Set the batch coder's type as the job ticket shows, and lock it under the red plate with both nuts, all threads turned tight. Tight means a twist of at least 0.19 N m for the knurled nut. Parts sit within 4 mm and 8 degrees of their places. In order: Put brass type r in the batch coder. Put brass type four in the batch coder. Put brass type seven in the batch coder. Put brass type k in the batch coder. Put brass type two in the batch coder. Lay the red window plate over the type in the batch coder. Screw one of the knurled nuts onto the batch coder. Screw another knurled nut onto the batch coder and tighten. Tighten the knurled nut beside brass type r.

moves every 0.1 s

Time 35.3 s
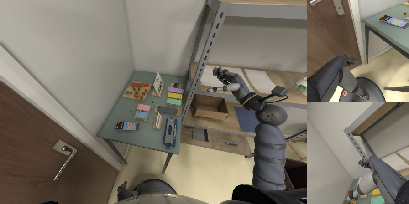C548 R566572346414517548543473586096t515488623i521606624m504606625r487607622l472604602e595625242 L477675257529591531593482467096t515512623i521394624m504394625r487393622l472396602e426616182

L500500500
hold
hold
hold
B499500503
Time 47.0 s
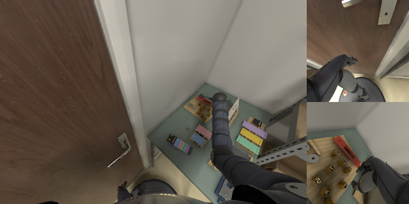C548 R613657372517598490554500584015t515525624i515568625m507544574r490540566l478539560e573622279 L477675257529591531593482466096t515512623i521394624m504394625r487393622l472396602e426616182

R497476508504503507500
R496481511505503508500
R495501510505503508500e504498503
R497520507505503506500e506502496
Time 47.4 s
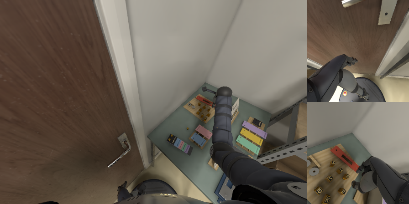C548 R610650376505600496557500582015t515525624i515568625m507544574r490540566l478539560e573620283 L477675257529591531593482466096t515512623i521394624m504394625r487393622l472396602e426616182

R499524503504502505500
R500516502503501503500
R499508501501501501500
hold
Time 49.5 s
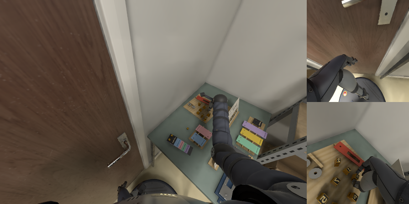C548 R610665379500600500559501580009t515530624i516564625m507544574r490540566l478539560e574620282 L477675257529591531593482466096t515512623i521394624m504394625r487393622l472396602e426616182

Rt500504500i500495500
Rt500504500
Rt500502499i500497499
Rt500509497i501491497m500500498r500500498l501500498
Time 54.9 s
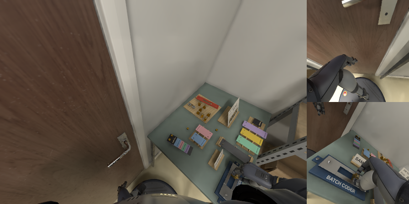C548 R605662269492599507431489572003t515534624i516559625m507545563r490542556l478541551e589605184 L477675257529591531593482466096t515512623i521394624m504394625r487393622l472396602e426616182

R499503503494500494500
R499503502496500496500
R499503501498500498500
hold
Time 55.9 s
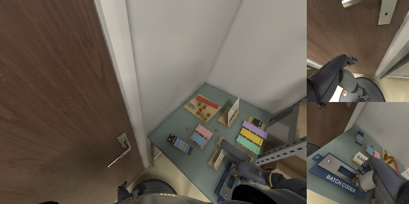C548 R604664270498600501431498572004t515533624i516560625m507545563r490543556l478541551e591604185 L477675257529591531593482466096t515512623i521394624m504394625r487393622l472396602e426616182

Rt500498500i500502500r500499500
Rt500497500i500503500
Rt500496500i500504500
Rt500494500i499506500m500498503r500500503l500500503
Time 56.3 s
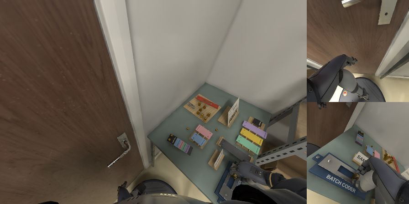C548 R604664270498600501431498572009t515530624i516563625m507545563r490542556l478541551e591604185 L477675257529591531593482466096t515512623i521394624m504394625r487393622l472396602e426616182

Rm500499503r500499504l500499503
Rm499499507r500499508l501498506
Rm499500504
Rl500500503
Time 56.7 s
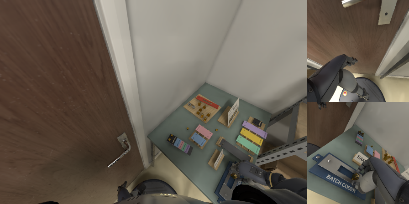C548 R604664270498600501431498572015t515526624i515568625m506544569r490541564l479539557e591604185 L477675257529591531593482466096t515512623i521394624m504394625r487393622l472396602e426616182

Rm500500502r500500502l500500502
R500497500m500500502l500500502
R499487501500501500500m500500502r500500501
R499476504500504499500m500500502
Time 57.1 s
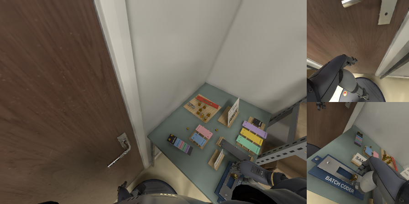C548 R604660270498600501432498573015t515526624i515569625m506543571r490541566l479539559e591604184 L477675257529591531593482466096t515512623i521394624m504394625r487393622l472396602e426616182

R498468517500512499500m500500502
R496465533500519500500m500500502
R495474548500524500500m500500502
R494486559500526500500m500500502e506528537
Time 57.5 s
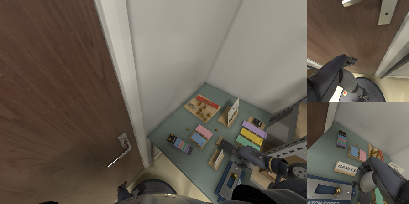C548 R603648286500600501457499590015t515526624i515569625m506543573r490541566l479539559e594606189 L477675257529591531593482466096t515512623i521394624m504394625r487393622l472396602e426616182

R493495563500527500500m500501502e502534548
R493498564500527500500e498534554
R492500564500527500500e493533560
R492502564500528500500e486530564
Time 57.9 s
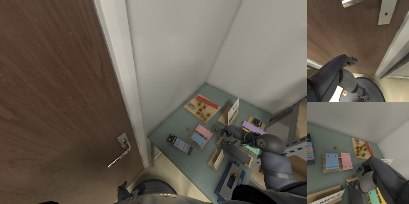C548 R600647315500600500496500600015t515526624i515569625m506544574r490541566l479539559e593621212 L477675257529591531593482466096t515512623i521394624m504394625r487393622l472396602e426616182

R492505563500528500500e479526566
R492507563500527500500e474521567
R493507561500526500500e471514566
R493508557500524500500
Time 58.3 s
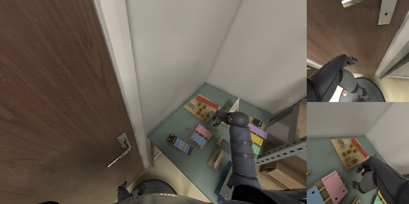C548 R597649339499600500532500595015t515526624i515569625m506544574r490541566l479539559e583630241 L477675257529591531593482466096t515512623i521394624m504394625r487393622l472396602e426616182

R493512547500521499500
R494516535499517499500
R496518520500512500500
R498517509500508500500e495500506
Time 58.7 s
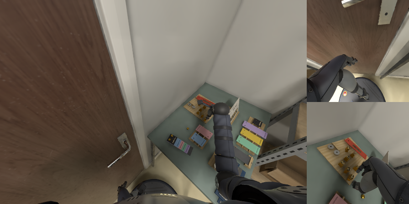C548 R595655355500600500555500583015t515526624i515569625m506544574r490541566l479539559e574630258 L477675257529591531593482466096t515512623i521394624m504394625r487393622l472396602e426616182

R499511502500504500500e502500500
hold
hold
hold
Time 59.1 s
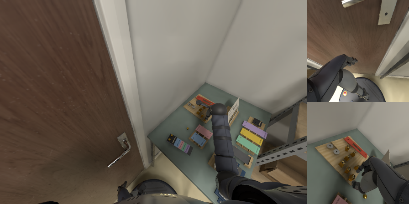C548 R595657355500600500558500581015t515526624i515569625m506544574r490541566l479539559e574630258 L477675257529591531593482466096t515512623i521394624m504394625r487393622l472396602e426616182

hold
R502506501
R504512503
R503514502
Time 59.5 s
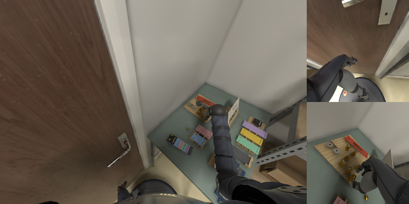C548 R596661356500600500558500581015t515526624i515569625m506544574r490541566l479539559e574630258 L477675257529591531593482466096t515512623i521394624m504394625r487393622l472396602e426616182

R501513501
R499510500
R499506500
R500503500
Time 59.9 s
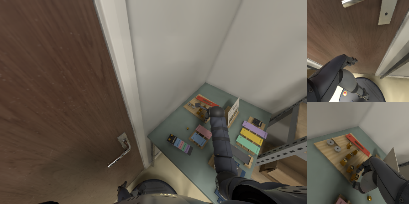C548 R596664356500600500558500581015t515526624i515569625m506544574r490541566l479539559e574631257 L477675257529591531593482466096t515512623i521394624m504394625r487393622l472396602e426616182

hold
hold
hold
Rt500507500i500495500
Rt500510500
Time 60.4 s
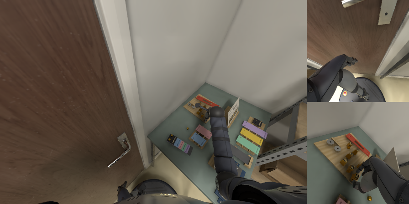C548 R596665356500600500558500581014t515527624i515568625m506544574r490541566l479539559e574631257 L477675257529591531593482466096t515512623i521394624m504394625r487393622l472396602e426616182

Rt500504500i500495500
Rt500503500i501494500
Rt500497500i501494500
Rt501504499i501495499m500500499
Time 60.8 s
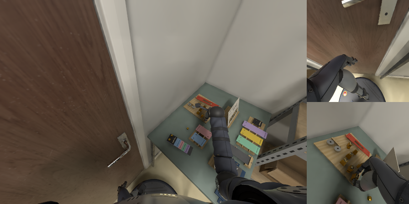C548 R596665356500600500558500581006t515531624i516560626m506544574r490541566l479539559e574631257 L477675257529591531593482466096t515512623i521394624m504394625r487393622l472396602e426616182

Rt501512496i501490496m500500497r500500498l500500498
Rt502521493i502485493r500500497l501500497
R500494500500499500500t502520493i503484493m500500497
R500483500500497500500m500500497r500500497l501501497
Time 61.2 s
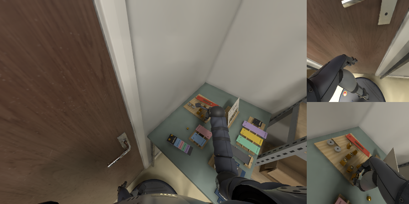C548 R596663356500600500557500582003t515534623i516560625m506544571r490541563l479539556e574630257 L477675257529591531593482466096t515512623i521394624m504394625r487393622l472396602e426616182

R501473496499491501500t502518494i503483494m500500497r500500497
R501467488497482501500m500500497l500500498
R502472475496474502500m500500497r500500497l500500498
R502483461496470502500
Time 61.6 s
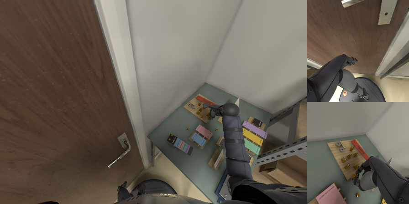C548 R596652350499600496536504593002t515535624i516560625m507544568r490540560l479540554e583629254 L477675257529591531592482466096t515512623i521394624m504394625r487393622l472396602e426616182

R502491452496469501500t502517494m500500497r500501497l500501498
R502493450495469501500
R502494450495468501500m500500497l500501498
R502495451495468500500m500500497r499501498
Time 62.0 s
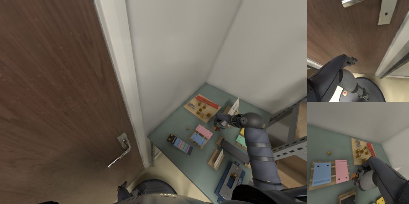C548 R597648326502599489483511598002t515535624i516560625m507544565r490541557l479541552e597624236 L477675257529591531592482466096t515512623i521394624m504394625r487393622l472396602e426616182

R502496451495469499500
R502497450495469499500e520480466
R502498448495470498500e515481465
R502499446495472498500e510480462
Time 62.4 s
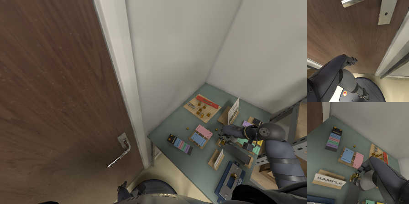C548 R598647304511598486442518579002t515535624i516560625m507544563r490542556l478541551e606615220 L477675257529591531593482466096t515512623i521394624m504394625r487393622l472396602e426616182

R502500444496479499500e501482456
R502501441498490500500e487485447
R503504441499497500500e476486444
R503508445e471485448
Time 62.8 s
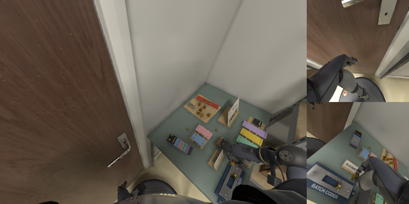C548 R600648279514598486431520570002t515535624i516560625m507544563r490542556l478541551e601608198 L477675257529591531593482466096t515512623i521394624m504394625r487393622l472396602e426616182

R502515456e472488459
R502523470
R501524484
R501520495
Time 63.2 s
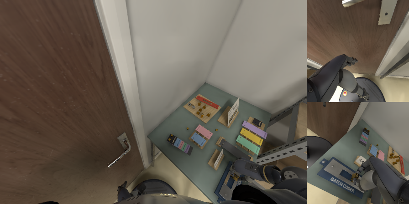C548 R600657267514598485431521570002t515535624i516560625m507544563r490542556l478541551e591605185 L477675257529591531593482466096t515512623i521394624m504394625r487393622l472396602e426616182

R500513500
hold
R499501500
hold
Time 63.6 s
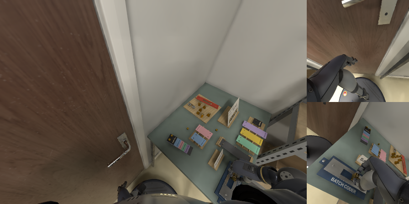C548 R600660268514598485431521570002t515535624i516560625m507544563r490542556l478541551e590605185 L477675257529591531593482466096t515512623i521394624m504394625r487393622l472396602e426616182

hold
hold
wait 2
R503502499502502502500
R505504499504503503500
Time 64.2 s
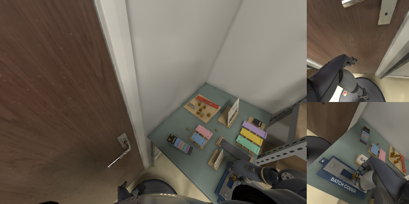C548 R601660268513598486432519571002t515535624i516560625m507544563r490542556l478541551e590606185 L477675257529591531593482466096t515512623i521394624m504394625r487393622l472396602e426616182

R504504500
R501503501501500501500
R499502502
R499502502502500502500
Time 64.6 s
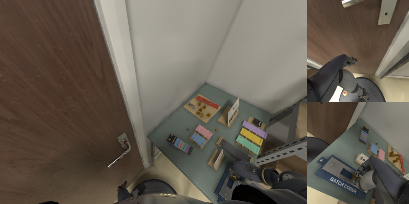C548 R601662268510599489432515572002t515535624i516560625m507544563r490542556l478541551e589606185 L477675257529591531593482466096t515512623i521394624m504394625r487393622l472396602e426616182

R501502500506500506500
R503502497509500509500
R503503496508500508500
R503503498506500506500
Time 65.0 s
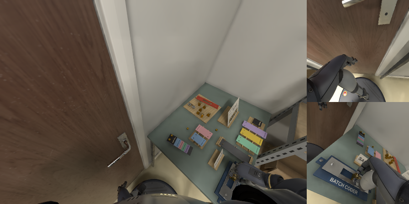C548 R602663268500600499432501573002t515535624i516560625m507544563r490542556l478541551e586606184 L477675257529591531593482466096t515512623i521394624m504394625r487393622l472396602e426616182

R502504499504500504500
R501504499
hold
hold
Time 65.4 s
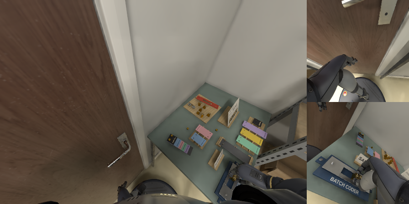C548 R602664267496600503432496573002t515535624i516560625m507544563r490542556l478541551e585607184 L477675257529591531593482466096t515512623i521394624m504394625r487393622l472396602e426616182

R500500500
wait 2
Rt501509497i501491497
Rt500499500i500499500
Rt500498500i500501500
Rt500497500i500503500
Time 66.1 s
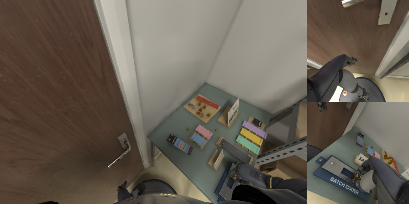C548 R602664267496600502432496573005t515532624i516562625m507544563r490542556l478541551e585607184 L477675257529591531593482466096t515512623i521394624m504394625r487393622l472396602e426616182

Rt500497500i500504500
Rt500495500i500505500m500500502r500499502l500499502
Rm500497504r501497503l501497503
Rt500496501i499503500m500498507r500499506l500499505
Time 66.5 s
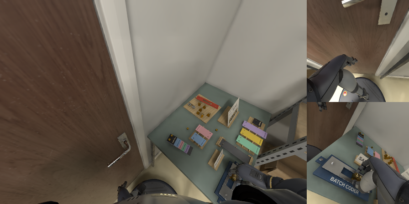C548 R602664267496600502432496573012t515528624i516567625m507543566r490540559l479539553e585607184 L477675257529591531593482466096t515512623i521394624m504394625r487393622l472396602e426616182

Rm500499507l500499503
Rm500501506r500500503l500500503
Rm500500502r500500502
Rm500500502r500500502l501500502
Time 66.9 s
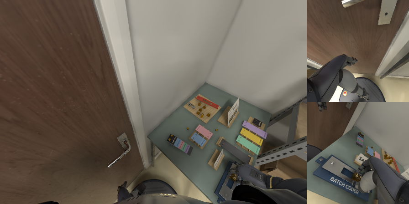C548 R602664267496600502432496573014t515526625i515568625m507542572r490540563l478539557e585607184 L477675257529591531593482466096t515512623i521394624m504394625r487393622l472396602e426616182

R500494500m500501502r500500502l501500502
R500483501r500500502
R499472509r500500502l500500502
R498465523m499501501
